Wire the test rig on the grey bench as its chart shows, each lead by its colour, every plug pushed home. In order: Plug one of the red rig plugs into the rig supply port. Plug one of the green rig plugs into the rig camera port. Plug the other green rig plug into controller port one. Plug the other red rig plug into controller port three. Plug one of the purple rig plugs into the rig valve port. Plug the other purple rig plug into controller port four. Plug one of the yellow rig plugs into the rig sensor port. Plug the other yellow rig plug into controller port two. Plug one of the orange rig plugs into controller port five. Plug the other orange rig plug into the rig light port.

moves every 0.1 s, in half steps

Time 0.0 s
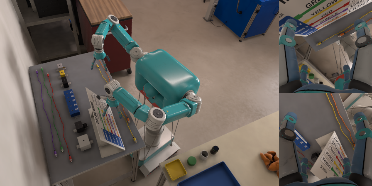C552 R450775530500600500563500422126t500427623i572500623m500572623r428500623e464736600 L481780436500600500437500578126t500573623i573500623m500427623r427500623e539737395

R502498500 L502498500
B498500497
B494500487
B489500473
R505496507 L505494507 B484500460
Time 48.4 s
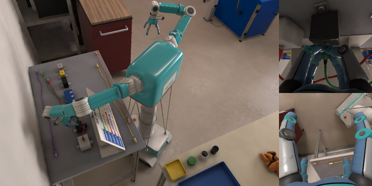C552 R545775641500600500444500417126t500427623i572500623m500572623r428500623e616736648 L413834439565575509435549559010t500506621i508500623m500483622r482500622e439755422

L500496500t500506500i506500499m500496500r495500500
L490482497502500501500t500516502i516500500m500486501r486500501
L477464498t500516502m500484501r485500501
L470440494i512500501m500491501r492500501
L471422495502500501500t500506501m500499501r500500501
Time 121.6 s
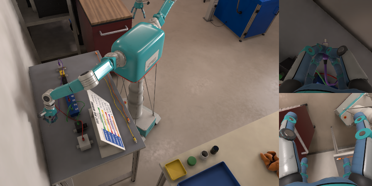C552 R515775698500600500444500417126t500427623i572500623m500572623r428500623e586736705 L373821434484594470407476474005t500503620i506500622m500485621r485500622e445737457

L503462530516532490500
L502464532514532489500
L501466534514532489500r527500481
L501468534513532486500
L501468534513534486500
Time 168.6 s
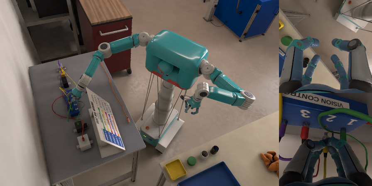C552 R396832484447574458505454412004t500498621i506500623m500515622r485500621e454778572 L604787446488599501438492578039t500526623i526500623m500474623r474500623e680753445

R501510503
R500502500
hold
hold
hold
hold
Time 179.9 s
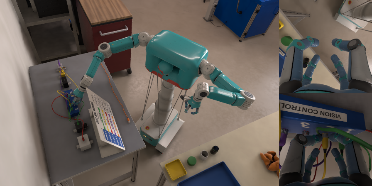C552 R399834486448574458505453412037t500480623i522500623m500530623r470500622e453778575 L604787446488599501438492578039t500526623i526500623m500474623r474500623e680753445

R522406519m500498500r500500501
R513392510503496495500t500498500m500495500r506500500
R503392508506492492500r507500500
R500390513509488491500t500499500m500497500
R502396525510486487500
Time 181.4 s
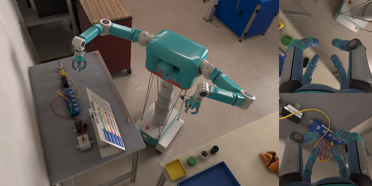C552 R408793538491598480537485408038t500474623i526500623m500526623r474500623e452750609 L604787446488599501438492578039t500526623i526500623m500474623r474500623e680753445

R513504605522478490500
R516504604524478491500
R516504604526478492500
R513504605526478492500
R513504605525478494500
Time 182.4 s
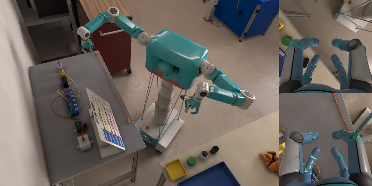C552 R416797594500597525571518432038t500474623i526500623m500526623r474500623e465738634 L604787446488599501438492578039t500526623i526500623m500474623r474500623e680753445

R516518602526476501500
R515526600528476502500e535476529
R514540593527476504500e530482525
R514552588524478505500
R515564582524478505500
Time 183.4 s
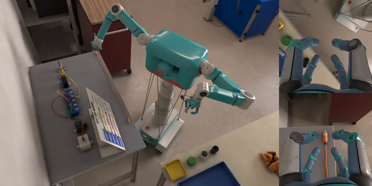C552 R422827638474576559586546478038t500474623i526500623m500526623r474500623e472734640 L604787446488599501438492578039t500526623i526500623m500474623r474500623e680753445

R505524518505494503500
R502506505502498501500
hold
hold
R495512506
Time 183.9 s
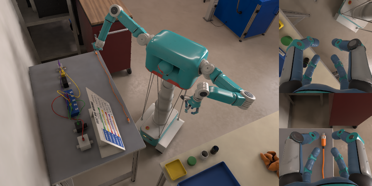C552 R422831640472574560586547482038t500474623i526500623m500526623r474500623e471735640 L604787446488599501438492578039t500526623i526500623m500474623r474500623e680753445

R490526511
R489540515
R487546514
R490548513502500501500
R493548510
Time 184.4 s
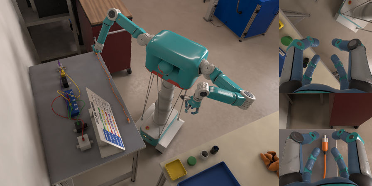C552 R419842643472574561586547482038t500474623i526500623m500526623r474500623e466742638 L604787446488599501438492578039t500526623i526500623m500474623r474500623e680753445

R495536506
R498522504
R502508501
R502502501
hold
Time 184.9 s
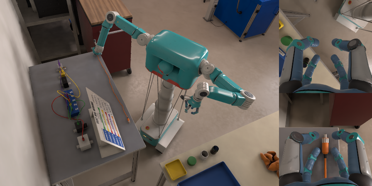C552 R419848644472574561586547482038t500474623i526500623m500526623r474500623e464747636 L604787446488599501438492578039t500526623i526500623m500474623r474500623e680753445

R500498500
hold
hold
hold
R501498498
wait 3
R500508500500498500500t500504500i495500500m500496500r505500500
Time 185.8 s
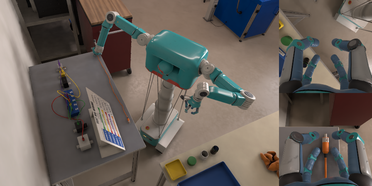C552 R419848644472574561586547482038t500474623i526500623m500526623r474500623e464747636 L604787446488599501438492578039t500526623i526500623m500474623r474500623e680753445

R500516500498498499500
R501512503498498499500t500504500i495500500m500495500r505500500
R501506503t500504500i495500500m500496500r504500500
Rt500504500i495500500m500496500r504500500
R501504503t500504500i495500500m500497501r504500501
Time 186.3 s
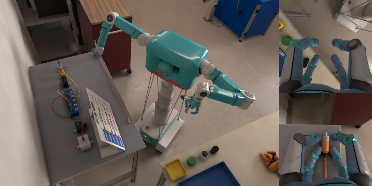C552 R418850643471575560587547483025t500480623i519500623m500519622r482500623e463748636 L604787446488599501438492578039t500526623i526500623m500474623r474500623e680753445

R501504503t500504500i495500500m500502501r498500501
Rt500504500i495500499
Rt500504500i494500500
Rt500504500i495500500
Rt500504500i495500500
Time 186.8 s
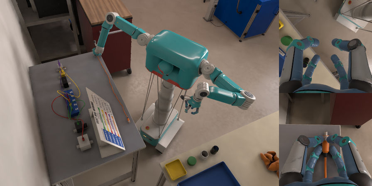C552 R418850643471575560587547483019t500486623i512500623m500518622r482500623e463748636 L604787446488599501438492578039t500526623i526500623m500474623r474500623e680753445

Rt500505500i494500500
Rt500505500i494500500
Rt500505500i494500500
Rt500505500i499500499
Rt500505500
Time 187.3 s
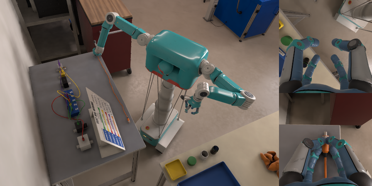C552 R419850643471574560586547483013t500492624i508500625m500519623r482500623e463748636 L604787446488599501438492578039t500526623i526500623m500474623r474500623e680753445

Rt500506496i488500493m500492497r508500497
hold
R501496503t500506496i487500494m500491497r509500497
R501488503
R499476502t500507496i486500493r510500496
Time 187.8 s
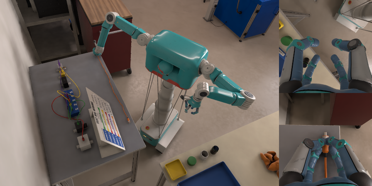C552 R419849644471575560587547483010t500494623i506500624m500517622r483500623e463748636 L604787446488599501438492578039t500526623i526500623m500474623r474500623e680753445

R500468500i486500492m500491496r511500495
R502470501t500508495i484500491m500489495r512500494
R500476500t500509495i483500490m500488494r513500494
Rt500510494i482500489m500487493r514500493
R500494500i481500488m500486493r515500492
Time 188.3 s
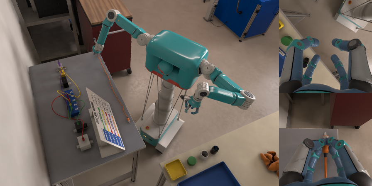C552 R418844643471575560587547483008t500494622i506500624m500516622r483500622e466743637 L604787446488599501438492578039t500526623i526500623m500474623r474500623e680753445

Rt500511493i480500487m500485492r517500491
Rt500512493i479500486m500484492r518500491
Rt500513492i478500485m500483491r519500490
R501496498i477500484m500482490r520500489
R494488484493504497500t500514491i475500482m500481489r521500488
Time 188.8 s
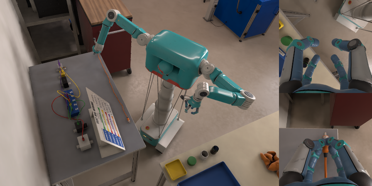C552 R419843643472575560587547483007t500495622i505500624m500516622r484500622e466743637 L604787446488599501438492578039t500526623i526500623m500474623r474500623e680753445

R487478465485508495500t500515490i474500481m500480488r522500487
R481468445477514492500i473500480m500479487r523500486
R477462430472518489500t500516489i472500479m500478487r524500485
R474458424470518488500i471500478m499477486r525500484
R474458424467518489500t500517488i471500476m499476485r526500483
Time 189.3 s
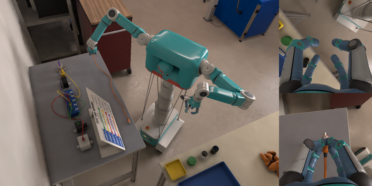C552 R413834626486589543586532461006t500495622i505500624m500515622r484500622e466741637 L604787446488599501438492578039t500526623i526500623m500474623r474500623e680753445

R476458423467518491500t500518487i470500475m499475484r527500482
R476460423468518492500i469500474r528500481
R474466422468516494500t500519486i468500473m499474483r529500480
R473470419467518496500t500519485i467500471m499473481r530499478
R474476418467518496500m499473482r530499479
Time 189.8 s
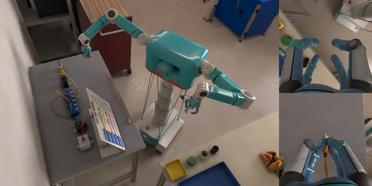C552 R407825603497599515580511441005t500496621i505500624m500515621r485500622e463743634 L604787446488599501438492578039t500526623i526500623m500474623r474500623e680753445

R473484415467518496500m499473482r530499479
R474492413466518497500t500519486m499473482r530499479
R473496410467518500500m499473482r530499479
R474498409466518502500m499473482r530499479e481516469
R474496409466518502500m499473482r530499479e481518469
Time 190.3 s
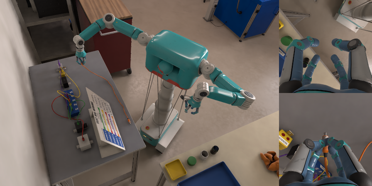C552 R399824578499599484569489428005t500497621i505500624m500515621r485500622e458749627 L604787446488599501438492578039t500526623i526500623m500474623r474500623e680753445

R474496409466516502500m499473482r530499479e484524473
R475500411466516502500m499473482r530499479e486526474
R474500409467518505500m499473482r530499479
R475498407468518507500m499473482r530499479
R475498407465518508500m499473482r530499479
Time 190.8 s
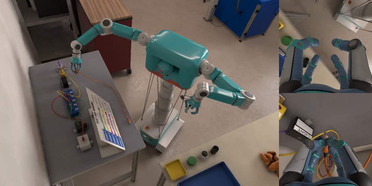C552 R392824552491589456558469425005t500497621i505500624m500515621r485500622e454756619 L604787446488599501438492578039t500526623i526500623m500474623r474500623e680753445

R475500407467518509500m499473482r530499479
R472500403470516508500m499473482r530499479
R470500398472514509500m499473482r530499479
R468500397477512507500t500520485i465500469m499471480r531499477e487536432
R470502402483510508500t500522481i463500463m499468475r534499472e491532425
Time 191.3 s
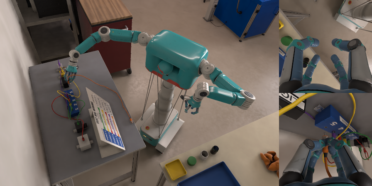C552 R384824525479575437550453427005t500497621i505500624m500515621r485500622e450765606 L604787446488599501438492578039t500526623i526500623m500474623r474500623e680753445

R475500420489506506500t500525479i460500458m499465472r537499468e495528429
R481500445494504504500t500526477i460500455m499464469r538499465
R488498473497502501500t500524480i461500460m499466473r536499470
Rt500519485i467500470m498473481r530499478
R502496501t500518486i467500471m498473482r529499479
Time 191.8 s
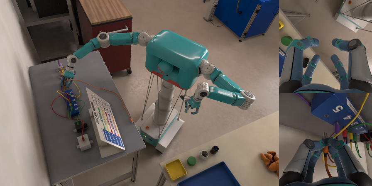C552 R380824515476572435549451428005t500497621i505500624m500515621r485500622e449770593 L604787446488599501438492578039t500526623i526500623m500474623r474500623e680753445

Rm500472481r529500480
hold
R501500503
R502514501503500497500
R504528500507500494500
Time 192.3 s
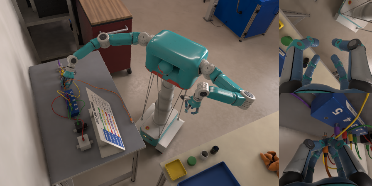C552 R381827515477573436548452427005t500497621i505500624m500515622r485500622e449771593 L604787446488599501438492578039t500526623i526500623m500474623r474500623e680753445

R503532497507500494500
R503530499505500498500
R502520501
R501510503
hold
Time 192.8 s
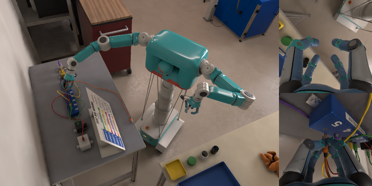C552 R381833515478576438548453426005t500497621i505500624m500515622r485500622e450775588 L604787446488599501438492578039t500526623i526500623m500474623r474500623e680753445

hold
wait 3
R501496503
hold
hold
hold
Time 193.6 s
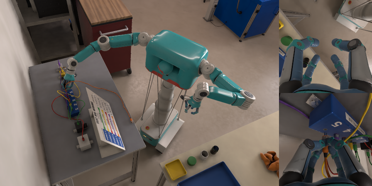C552 R381833515478576438548453426005t500497621i505500624m500515622r485500622e450775589 L604787446488599501438492578039t500526623i526500623m500474623r474500623e680753445

R500502500501500498500
R501506498499500497500
R502508496
R500506500
R502504501
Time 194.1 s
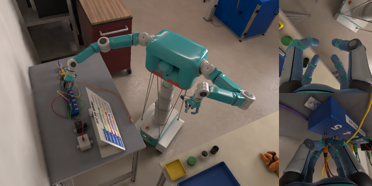C552 R381835514479576438547452426005t500497621i505500624m500515622r485500622e451776587 L604787446488599501438492578039t500526623i526500623m500474623r474500623e680753445

R501504503
R501504503
R502506501t500521483i464500466m500469476r532500475
Rt500523480i462500460m500466472r535500471
Rt500525477i460500455m500463467r538500466
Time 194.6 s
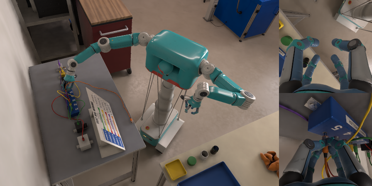C552 R381835514479575438547452426004t500497621i505500624m500515621r485500622e451777587 L604787446488599501438492578039t500526623i526500623m500474623r474500623e680753445

Rm500464468r538500467
hold
hold
R501498503
R501492503
R501490503
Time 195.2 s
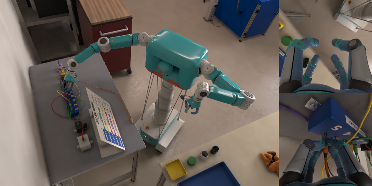C552 R381835514479576438547452426004t500497621i505500624m500515621r485500622e450776587 L604787446488599501438492578039t500526623i526500623m500474623r474500623e680753445

R504492506t500521483i464500465m500469476r533500475
Rt500518487i467500472m500472481r529500480
R501502503
R500504500t500518486i467500471
R502506501m500472480
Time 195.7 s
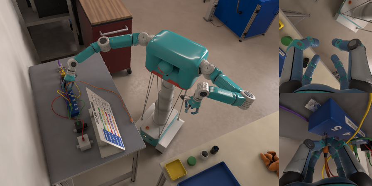C552 R381835515479576438547452426005t500497621i505500624m500515622r485500622e450776588 L604787446488599501438492578039t500526623i526500623m500474623r474500623e680753445

R502504501
R502506501
R502504501t500521483i464500465m500469476r532500475
Rt500523480i462500460m500466472r535500471
Rt500525477i460500455m500463467r538500466
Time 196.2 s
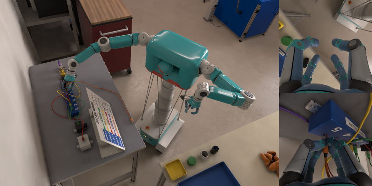C552 R381836515479575438547452426004t500497621i505500624m500515621r485500622e451777588 L604787446488599501438492578039t500526623i526500623m500474623r474500623e680753445

Rr538500467
Rm500464468
R502506501501500498500
R501510503
R501516503501500498500
R501518503
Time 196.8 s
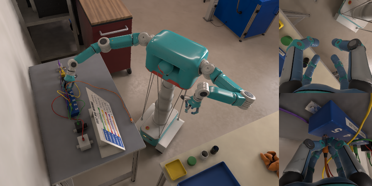C552 R381836515479575437547451426004t500497621i505500624m500515621r485500622e451778587 L604787446488599501438492578039t500526623i526500623m500474623r474500623e680753445

R501520503
R502522501
R502522501503500497500
Rt500525478
R502516501
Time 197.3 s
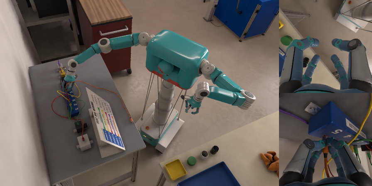C552 R381837515479575437546451426004t500497621i505500624m500515621r485500622e451779586 L605787446488599501438492578039t500526623i526500623m500474623r474500623e680753445

R502510501
hold
hold
hold
R501506498
R502504496
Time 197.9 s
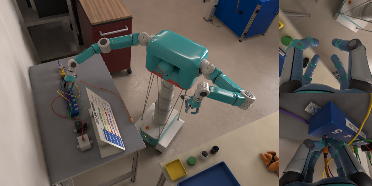C552 R381837515479575438546451426004t500497621i505500624m500515621r485500622e451778586 L604787446488599501438492578039t500526623i526500623m500474623r474500623e680753445

R502502496502500501500
R502504496
R502510496
R501516498
R501522498
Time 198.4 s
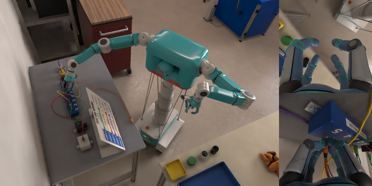C552 R381837515479575438546452426004t500497621i505500624m500515621r485500622e451778586 L605787447488599501438492578039t500526623i526500623m500474623r474500623e680753445

R501526498
R502526496
R503524499
hold
hold
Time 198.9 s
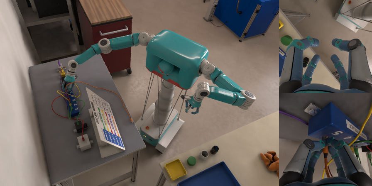C552 R381838515478575437546451426004t500497621i505500624m500515621r485500622e451779585 L605787447488599501438492578039t500526623i526500623m500474623r474500623e680753445

R501514498
R503506499
R503504499
hold
hold
R503500499t500514490i475500481m500478486r522500486
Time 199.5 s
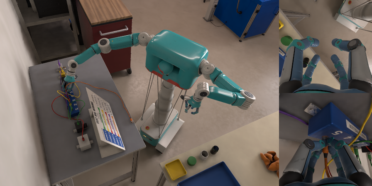C552 R381838515479576438546452425004t500497621i505500624m500515621r485500622e451779586 L604787446488599501438492578039t500526623i526500623m500474623r474500623e680753445

R503496499t500501500i499500500m500499500r501500500
Rt500498500i501500500m500501500r499500500
R502498501498500499500t500497500i502500500m500502500r498500500
Rt500497499i502500498m500503499r498500499
R502494501t500490501i510500499m500508500r493500500
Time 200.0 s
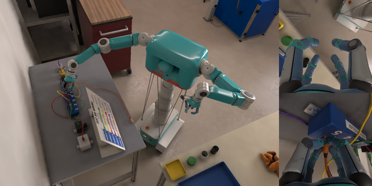C552 R381838515479576438546451426011t500493621i509500624m500518622r481500622e451779587 L604787446488599501438492578039t500526623i526500623m500474623r474500623e680753445

R505478513t500483501i517500499m500516500r484500500e494476523
R509462528t500484502m500513501r484500501
R514444546501500503500m500506501r492500501
R519432553t500495501m500499501r501500501
R517418550t500498500m500495500r506500500
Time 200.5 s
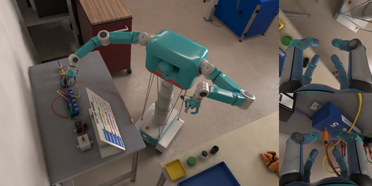C552 R384827523478576438547452425042t500475623i525500623m500531623r467500623e450768601 L604787446488599501438492578039t500526623i526500623m500474623r474500623e680753445

R516412536m500495500r507500500
R523412522505500498500
R537416511513500495500
R556426504516500494500
R572438501519500493500e512446521
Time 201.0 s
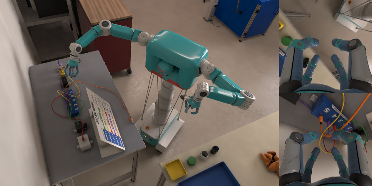C552 R393806528480581444545457422038t500474623i526500624m500526623r474500623e452753612 L604787446488599501438492578039t500526623i526500623m500474623r474500623e680753445

R581452500521500492500
R581460500519500493500
R569470499516500494500
R550478501511500496500
R528488502505498498500
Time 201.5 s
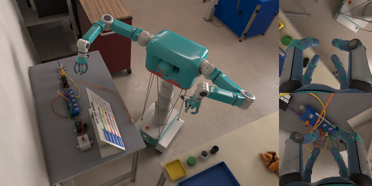C552 R411796529484589458543468416038t500474623i526500624m500526623r474500623e454745615 L604787446488599501438492578039t500526623i526500623m500474623r474500623e680753445

hold
hold
hold
hold
hold
R501498498
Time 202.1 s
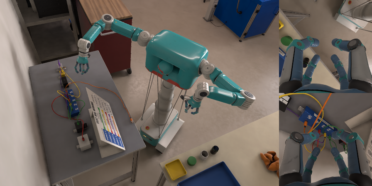C552 R413796529485590458544468416038t500474623i526500624m500526623r474500623e455744616 L604787446488599501438492578039t500526623i526500623m500474623r474500623e680753445

hold
hold
R501498503
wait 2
R503498499501502498500
R505498494501504498500
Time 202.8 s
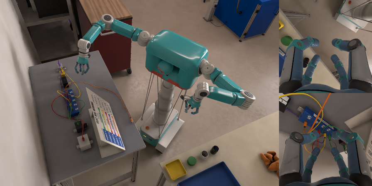C552 R413797528485590459543468415038t500474623i526500624m500526623r474500623e454745615 L604787446488599501438492578039t500526623i526500623m500474623r474500623e680753445

R509498486500506496500
R513500482499508493500
R518502475499510493500
R523502469498514490500
R528502462499518488500
